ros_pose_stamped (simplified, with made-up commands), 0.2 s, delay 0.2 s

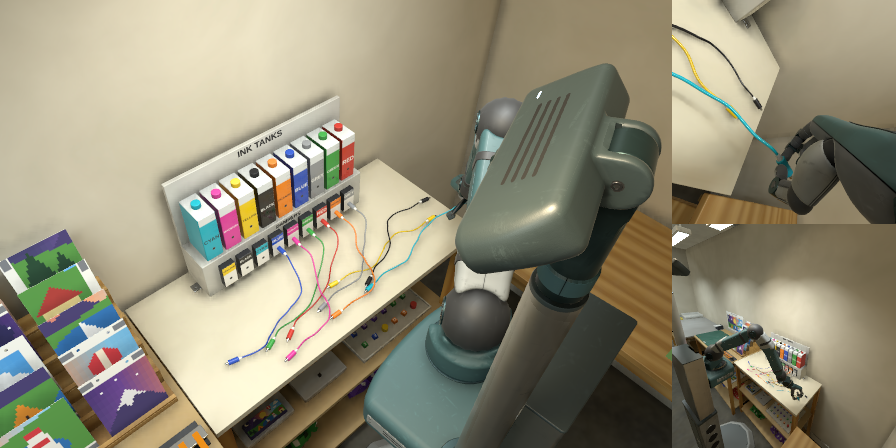R 355 -530 101, -22 -42 -88, 88 -47 0, 2, tips 18 34 106, 19 57 107, 7 45 63. Base. Camera -111 531 1197, 46 -50 -74, -73 -68 1
pose: {position: {x: 0.3545, y: -0.5299, z: 0.1006}, orientation: {x: 0.831, y: 0.501, z: -0.208, w: 0.125}}
gripper: {position: 0.0020}
thumb: {thumb_x: 0.0176, thumb_y: 0.0341, thumb_z: 0.1061}
index: {index_x: 0.0186, index_y: 0.0570, index_z: 0.1074}
middle: {middle_x: 0.0068, middle_y: 0.0451, middle_z: 0.0627}
base: {forward: 0.0000, left: 0.0000, turn_left: 0.000}

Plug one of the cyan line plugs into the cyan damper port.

pose: {position: {x: 0.3547, y: -0.5172, z: 0.1369}, orientation: {x: 0.843, y: 0.492, z: -0.193, w: 0.104}}
gripper: {position: 0.0000}
thumb: {thumb_x: 0.0178, thumb_y: 0.0371, thumb_z: 0.1043}
index: {index_x: 0.0197, index_y: 0.0513, index_z: 0.1044}
middle: {middle_x: 0.0068, middle_y: 0.0452, middle_z: 0.0627}
